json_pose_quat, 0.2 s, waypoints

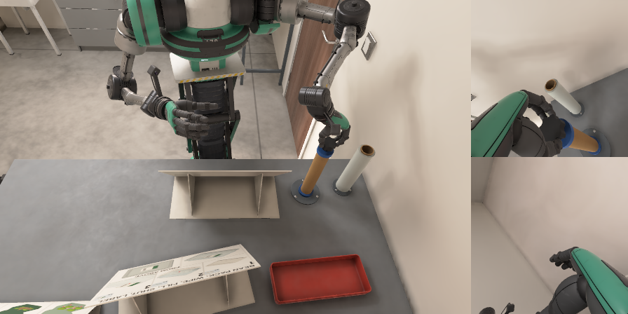R 450 -80 488, 36 93 11, 84 -38 39, 96, tips 15 -12 123, 21 106 124, 4 106 125, -13 107 122, -28 104 102. L 490 296 320, 1 -1 -100, 2 -100 1, 37, tips 15 -21 124, 25 -72 125, 5 -74 125, -10 -42 56, -22 -42 51. Base. Camera 956 -162 987, -57 18 -80, 25 97 4
{"right": {"position": [0.450, -0.080, 0.488], "rotation": [0.287, -0.463, -0.479, -0.688], "gripper": 0.096, "thumb": [0.015, -0.012, 0.123], "index": [0.021, 0.106, 0.124], "middle": [0.004, 0.106, 0.125], "ring": [-0.013, 0.107, 0.122], "little": [-0.028, 0.104, 0.102]}, "left": {"position": [0.490, 0.296, 0.320], "rotation": [0.004, 1.000, 0.010, 0.007], "gripper": 0.037, "thumb": [0.015, -0.021, 0.124], "index": [0.025, -0.072, 0.125], "middle": [0.005, -0.074, 0.125], "ring": [-0.010, -0.042, 0.056], "little": [-0.022, -0.042, 0.051]}, "base": [0.000, 0.000, 0.000]}

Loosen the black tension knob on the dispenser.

{"right": {"position": [0.449, -0.079, 0.489], "rotation": [0.287, -0.464, -0.480, -0.687]}, "left": {"position": [0.488, 0.297, 0.319], "rotation": [-0.002, 0.964, 0.264, -0.002], "gripper": 0.022, "thumb": [0.019, -0.063, 0.107], "index": [0.022, -0.050, 0.119], "middle": [0.005, -0.052, 0.116], "little": [-0.021, -0.041, 0.051]}}
